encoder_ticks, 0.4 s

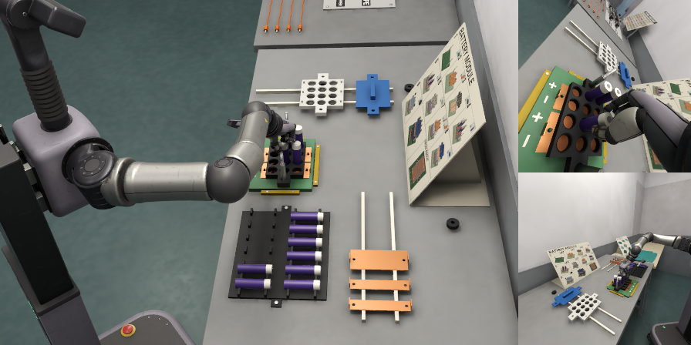R joints 103 52 69 105 -112 -49 43, 551 -121 78, 1 -3 -100, 94 34 0, 8, tips 11 26 104, 13 56 105, 6 38 53, -8 36 47. Torso joints 759. Base. Camera -195 -1310 1263, 36 65 -67, 82 -56 -9
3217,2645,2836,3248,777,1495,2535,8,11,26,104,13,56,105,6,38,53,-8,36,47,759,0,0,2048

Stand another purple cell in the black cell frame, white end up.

3225,2645,2840,3247,789,1488,2528,10,11,25,104,13,57,105,6,38,53,-8,35,48,759,0,0,2048
